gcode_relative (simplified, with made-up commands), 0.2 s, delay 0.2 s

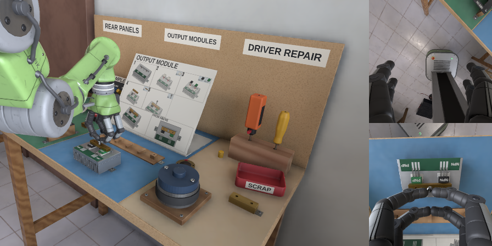R 420 -234 863, 0 0 -100, 61 79 0, 5, tips 18 -11 131, 18 10 131, -18 7 130, -18 -7 130. L 351 167 1024, 0 0 -100, 0 -100 0, 126, tips 18 74 147, 18 -74 147, -18 -74 147, -18 74 147. Base. Camera -291 -418 1227, 92 -7 -38, -4 -100 9

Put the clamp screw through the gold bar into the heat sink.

T1 G91 G1 X-0.8 Y0.1 Z1.3 A0.0 B0.0 C0.0 S4.7
T1 M100 (thumb) 0.0 -3.4 1.4
T1 M100 (index) 0.0 4.7 1.6
T1 M100 (middle) 0.0 2.7 1.2
T1 M100 (ring) 0.0 -2.7 1.2
T2 G91 G1 X0.3 Y0.0 Z-0.1
